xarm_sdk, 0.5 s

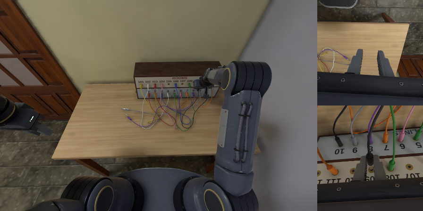R 666 -264 166, 50 2 -87, -3 100 0, 13. L 238 388 382, 10 -1 -99, 4 100 0, 29. Base. Head 0 52. Camera 47 1 773, 61 0 -79, 0 -100 0
right.set_servo_cartesian([665.8, -263.7, 166.2, 180.0, 30.1, -178.3])
right.set_gripper_position(98)
left.set_servo_cartesian([237.6, 387.6, 382.2, -179.8, 5.9, 177.5])
left.set_gripper_position(222)
base.move(0.0, 0.0, 0.0)
head.move(0.1, 52.1)

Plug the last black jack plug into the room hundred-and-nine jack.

right.set_servo_cartesian([679.2, -263.0, 166.7, 180.0, 30.2, -178.3])
right.set_gripper_position(49)
left.set_servo_cartesian([237.5, 387.6, 382.3, -179.8, 5.9, 177.5])
base.move(0.0, 0.1, 0.0)
